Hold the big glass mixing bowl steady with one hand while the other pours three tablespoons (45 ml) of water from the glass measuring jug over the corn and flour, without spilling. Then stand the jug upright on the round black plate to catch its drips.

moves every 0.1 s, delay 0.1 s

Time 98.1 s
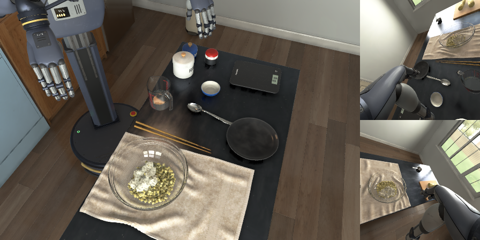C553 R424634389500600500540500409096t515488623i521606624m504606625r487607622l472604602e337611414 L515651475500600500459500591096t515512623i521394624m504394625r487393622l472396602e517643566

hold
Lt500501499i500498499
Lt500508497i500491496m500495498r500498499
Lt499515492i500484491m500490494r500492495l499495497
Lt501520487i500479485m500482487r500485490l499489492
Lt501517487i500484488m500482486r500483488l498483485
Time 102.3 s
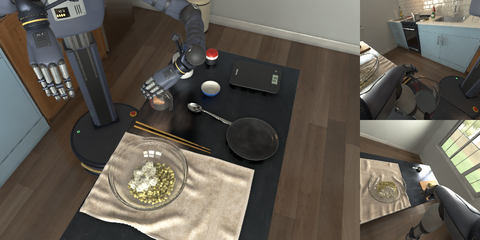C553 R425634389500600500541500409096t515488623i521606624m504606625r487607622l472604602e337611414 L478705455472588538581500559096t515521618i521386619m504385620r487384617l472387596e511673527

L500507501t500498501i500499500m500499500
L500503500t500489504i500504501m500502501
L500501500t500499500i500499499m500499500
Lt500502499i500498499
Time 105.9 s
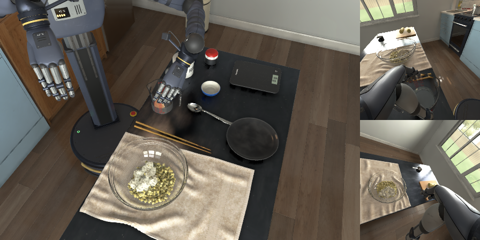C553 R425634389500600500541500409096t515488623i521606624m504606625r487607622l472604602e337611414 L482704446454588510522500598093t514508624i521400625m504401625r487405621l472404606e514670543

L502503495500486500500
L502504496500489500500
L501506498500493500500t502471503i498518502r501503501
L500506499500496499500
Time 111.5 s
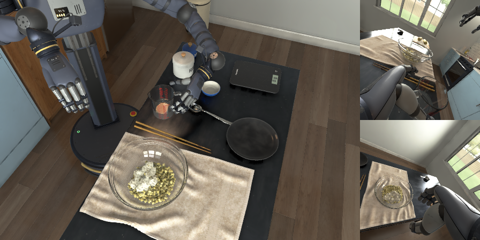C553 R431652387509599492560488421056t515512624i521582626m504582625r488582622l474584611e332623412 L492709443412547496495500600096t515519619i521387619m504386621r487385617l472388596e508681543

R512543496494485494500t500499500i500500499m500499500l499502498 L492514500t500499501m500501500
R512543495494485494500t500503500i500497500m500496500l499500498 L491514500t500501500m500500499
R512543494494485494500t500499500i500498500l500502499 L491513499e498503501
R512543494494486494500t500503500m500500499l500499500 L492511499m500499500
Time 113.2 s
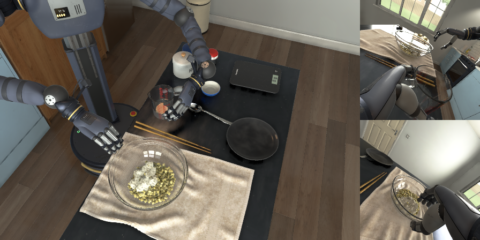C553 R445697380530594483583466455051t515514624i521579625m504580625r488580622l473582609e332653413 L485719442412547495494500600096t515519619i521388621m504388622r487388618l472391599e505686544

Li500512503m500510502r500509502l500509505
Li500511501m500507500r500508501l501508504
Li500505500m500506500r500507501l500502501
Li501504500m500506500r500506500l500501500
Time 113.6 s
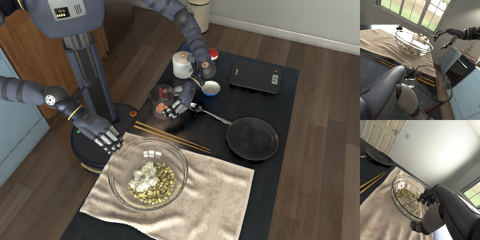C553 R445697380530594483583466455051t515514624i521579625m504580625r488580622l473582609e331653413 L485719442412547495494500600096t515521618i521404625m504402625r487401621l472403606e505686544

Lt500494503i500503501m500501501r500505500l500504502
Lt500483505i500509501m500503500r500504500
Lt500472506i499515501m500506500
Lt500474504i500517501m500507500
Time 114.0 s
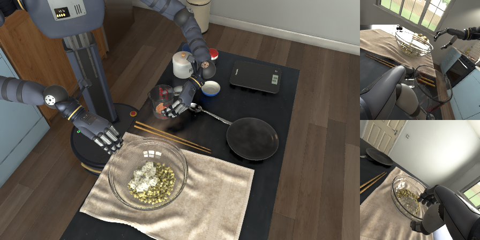C553 R445697380530594483583466455051t515514624i521579625m504580625r488580622l473582609e331653413 L485719442412547495494500600089t515511622i521407626m504406625r488407622l472407608e505686544

Lt500477503i500522499m500510500r500502500l500501500
Lt500476503i500524499m500511500r500505500l500504501
Lt500473505i499524498m500516499r500511500l500510501
Lt500476505i499521499m500514499
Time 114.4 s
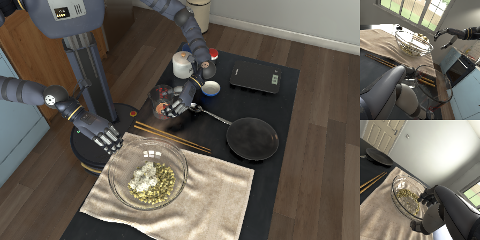C553 R445697380530594483583466455051t515514624i521579625m504580625r488580622l473582609e331653413 L485719442412547495494500600086t515509623i521409626m504408625r488411622l472410609e505685543

Rt500504500i500496500m500496500r500496500l500496500 Lt500477505i499519499m500512499r500502500
R500502500t500505500i500495500m500495500r500495500l500495500 L499496500500499500500t501472505i499525498m500513499r500502500
R501505499t500505500i500495500m500495500r500495500l500495500 L499490498501499499500t501466504i500528497m500514498
R503510499t500504500i500495500m500495500r500495500l500495500 L500481495501498497500m501515498
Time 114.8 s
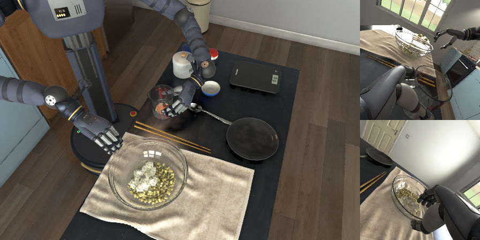C553 R445698380530594483583466455043t515518624i521575625m504576625r488576622l472578609e332653413 L485718442412548494493500600089t514512623i520408625m503408626r487411622l472418609e505685544

R504515499t500504500i500495500m500495500r500495500l500495500 L501472492501497495500t502467504i500529497
R505519499t500504500i500495500m500495500r500495500l500495500 L503466486502495492500m501515498r501504500
R506520498t500504500i500495500m500495500r500495500l500495500 L504464479502494490500
R505520498t500504500i500495500m500495500r500495500l500495500 L505465471503493489500
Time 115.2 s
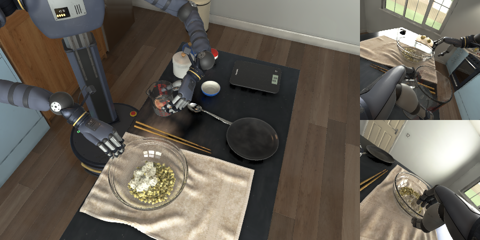C553 R448705380530594484583466455032t515522624i521569625m504570625r488570622l472572609e334656413 L486707437418556491488498599086t513510623i521409625m504409626r487411622l472418609e509680544

R505517498t500504500i500495500m500495500r500495500l500495500 L505469465504493488500
R503512499t500505500i500495500m500495500r500495500l500495500 L505471461503492487500
R501507499t500505500i500495500m500495500r500495500l500495500 L505472460504492487500t503469504
R500502500t500505500i500494500m500495500r500495500l500495500 L505472460504492487500
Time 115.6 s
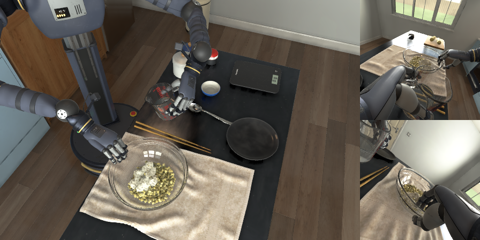C553 R449711379529594484583466455021t515527624i521563626m504563625r488563622l472565609e337660414 L489695421431571486476496597086t514510623i521409625m504409626r487411622l472418609e513673533

Rt500505500i500494500m500495500r500495500l500495500 L505474461504492487500
R499500501t500505500i500494500m500495500r500494500l500495500 L505479463505492487500
Rt500505500i500494500m500495500r500494500l500494500 L504483465505492488500t502470504m500515499
Rt500505500i500494500m500495500r500494500l501499500 L503488468505492489500
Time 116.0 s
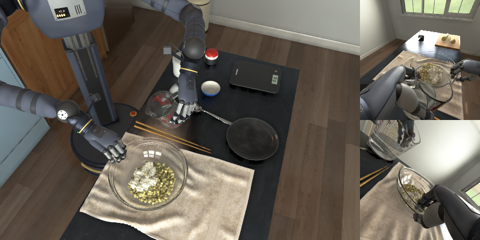C553 R450712379530594484583466455008t515533625i521555626m504557625r488557622l472559610e338661414 L492686404447583485464494593086t515510623i521409625m504409626r487412622l472418609e512666514

Rt500505500m500495500r500495500 L503493471505493489500
Rt500503499i500497499m500500499r500494500l501498499 L502496473506494489500
Rt500507497i500495497m500500499r500498499l500498499 L502497474506494489500t500471504r500503500
Rt501511496i499493497m500500499r501496498 L502498474506493490500e484483469
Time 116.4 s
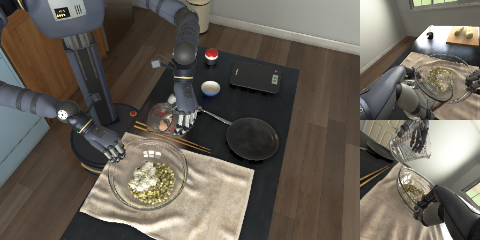C553 R450712379530594483583466455003t515535625i521553626m504553625r487552623l472559609e338661414 L494684391462592488454493588086t516510623i521409625m504409626r488412622l472418609e507660498

Rt501512496m500499499r501496498 L502498474506493490500e482481470
R499499501r501497499 L501496478505494491500
Rm500499500 L501497482504496493500
Rl499499500 L501498488503497495500
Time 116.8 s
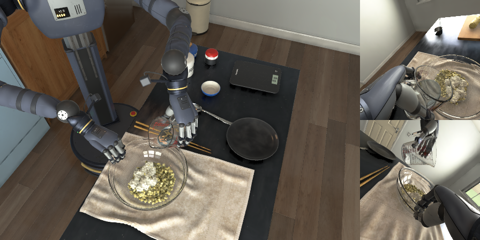C553 R450712378529594484583466455001t515536624i521552626m504553624r488552622l472559609e338660414 L496684380476597493445492583086t516511623i521409625m504409626r487413622l472418609e499653485

L500498493502498497500
Ri500493497 L500497497501499498500t498471504i499529497
L500497500
hold
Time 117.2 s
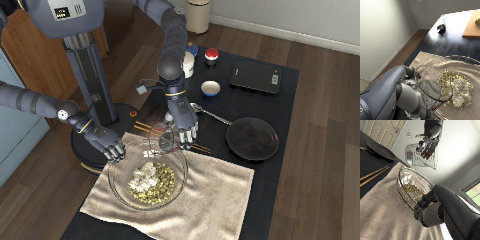C553 R450712378529594484583466455001t515536624i521552626m504553625r488552622l472559609e338660415 L497684377480598495442492581087t516511623i521409625m503409626r487413622l472418609e494650479

hold
hold
hold
R498499502 L498497502
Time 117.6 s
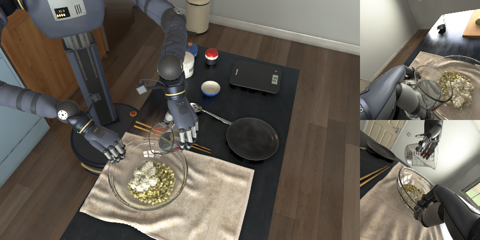C553 R450712378529594483583466455001t515536624i521552625m504553624r488552622l472559609e338660415 L497684377480598495442493581087t515511623i520409625m503409626r487413622l472418609e494650479

R498498502
Ri499493498m500498499r500496498l500498500
R499498501
L499496501
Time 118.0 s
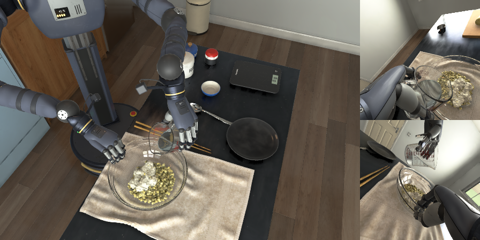C553 R450712379529594484583466455001t515536624i521552626m504552624r487552622l472558609e338660414 L497685377480598495442493581087t515511623i520409625m503409626r487413622l472418609e495650480

hold
hold
hold
hold
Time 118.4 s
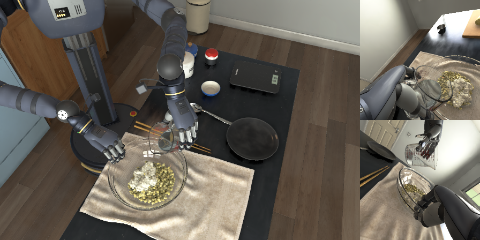C553 R450712379529594484583466455001t515536624i521552626m504552624r487552622l472558610e338660414 L497684377480598495442493581087t515511623i520409625m503409626r487413622l472418609e495650479

hold
hold
Lt498470504i500529497m502514498
hold
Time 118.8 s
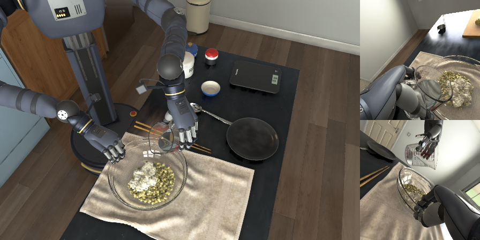C553 R450712379530594484583466455001t515536624i521552626m504552624r487552622l472558610e338660414 L497684377480598495442493581087t515511623i520409625m503409626r487412622l472418609e495650479

hold
L499497501501500499500
L498497501501500498500
L498497501502500497500
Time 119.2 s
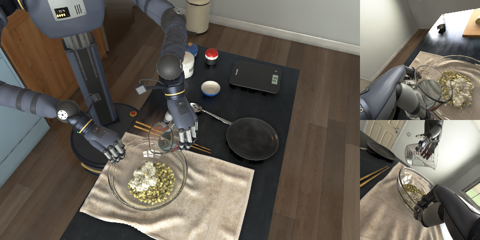C553 R450712379529594484583466455001t515536624i521552626m504552624r487552622l472558610e338660414 L497684377481598496442492581087t515511623i521409625m505409626r487412622l472418609e494650479

L498498501502501497500
L498498500502501497500
L499498500503500497500
L498497500503500496500
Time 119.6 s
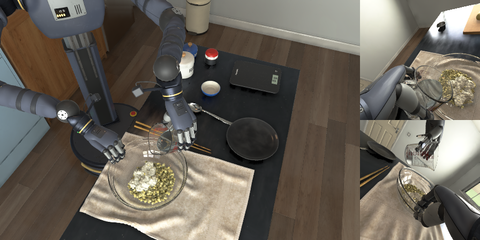C553 R450712379529594484583466455001t515536624i521552626m504552624r487552622l472558610e338660414 L496685377485599499443492582087t515511623i521409625m505409626r487412622l472418609e493649478

L497497501502500496500
L498497501502501497500
L499497500502501497500
L498497500503500497500
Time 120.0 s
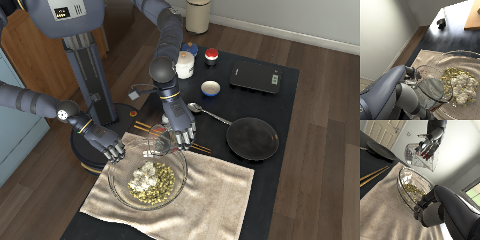C553 R450712379530594484583466455001t515536624i521552626m504552624r487552622l472558610e338660414 L496685377490599503443492582087t515511623i521409625m505409626r487412622l472418609e491648476

L497498501503500496500
L497498501502500496500
L498497500502501497500t500470504
L499497500502501497500
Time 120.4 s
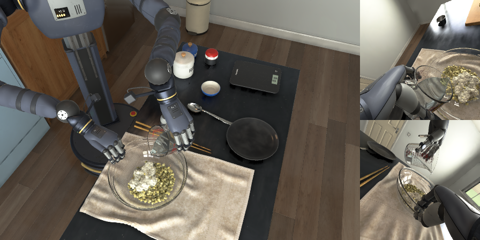C553 R450712379530594484583466455001t515536624i521552626m504552624r487552622l472558610e338660414 L496685377495600506443492581087t515511623i521409625m505409626r487412622l472418609e489647474

L498497500502500498500
hold
L499497501501500499500
Rt501510497m500498499r501495498l499498500 Lm500514499
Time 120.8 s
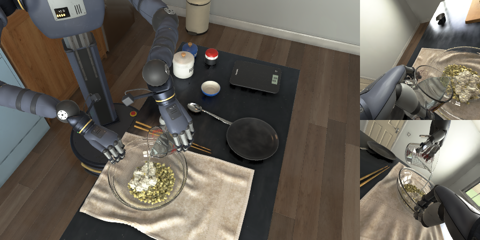C553 R450712379530594484583466455001t515536624i521552626m504552624r487552622l472558610e338660414 L495685376497600509443491581087t515511623i522409625m505409626r487412622l472418609e487646473

hold
hold
hold
Ri500494498l500497499
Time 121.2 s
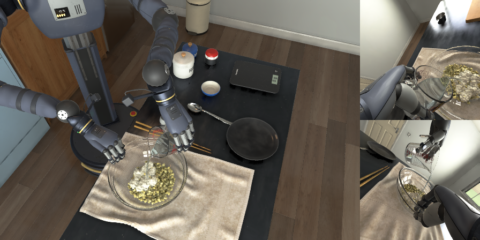C553 R450712379529594484583466455001t515536624i521552626m504552624r487551622l471558610e338660414 L496685376498600509443491581087t515511623i521409625m505409626r487412622l472418609e487646472

hold
hold
hold
hold
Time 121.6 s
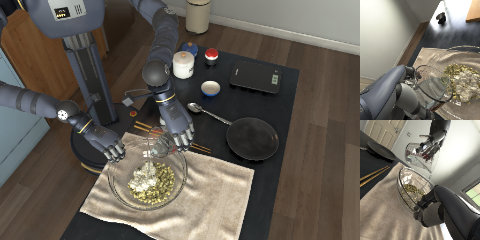C553 R450712379529594484583466456001t516536624i521552626m504552624r487551622l471557610e338660414 L496685376498600509443491581087t515511623i521409625m505409626r487412622l472418609e487646472

hold
hold
hold
hold
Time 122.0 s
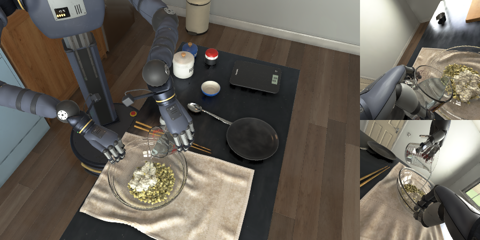C553 R450712379529594484583466456001t516536624i521552626m504552624r487551622l471557610e338660414 L496685376498600509443491581087t515511623i521409625m505409626r487412622l472418609e487646473

hold
hold
hold
hold
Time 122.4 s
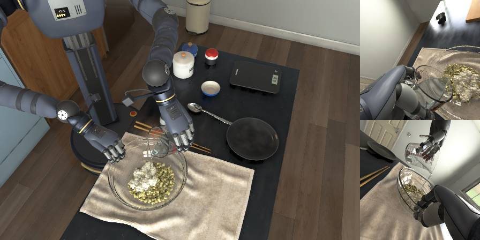C553 R450712379529594484583466456001t516536624i521552626m504552624r487551622l471557610e338660414 L496685376498600509443491581087t515511623i521409625m505409626r487412622l472418609e487646473

hold
hold
hold
hold
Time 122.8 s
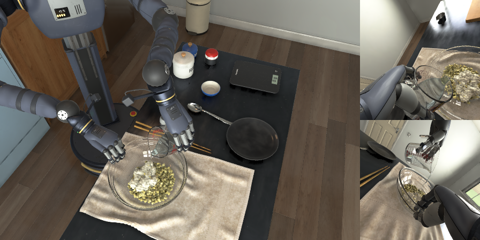C553 R450712379529594484583466456001t516536624i521552626m504552624r487551622l471557610e338660414 L496685376498600509443491581087t515511623i521409625m505409626r487412622l472418609e487646473

hold
hold
hold
hold
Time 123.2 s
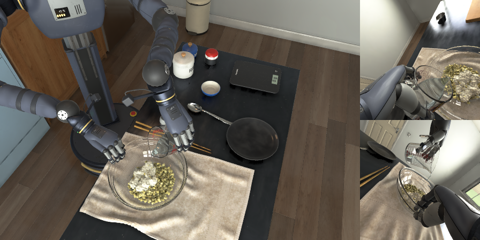C553 R450712379529594484583466456001t516536624i521552626m504552624r487551622l471557610e338660414 L496685376498600509443491581087t515511623i521409625m505409626r487412622l472418609e487646473

hold
Rt500511497l501498500
L499496502499500502500
L500496502497500504500
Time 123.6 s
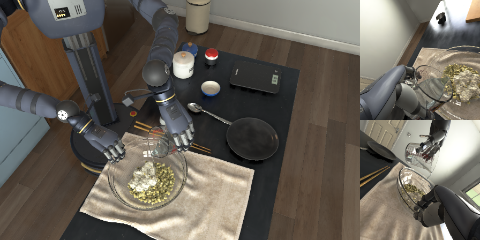C553 R450712379530594484583466456001t515536625i521552626m504552624r487551622l472557610e338660414 L496685376497600509443491582087t515511623i521409625m505409626r487412622l472418609e487646472

L501496503495500506500
L502496503493500509500
L502496503492500511500
L502496504491500512500
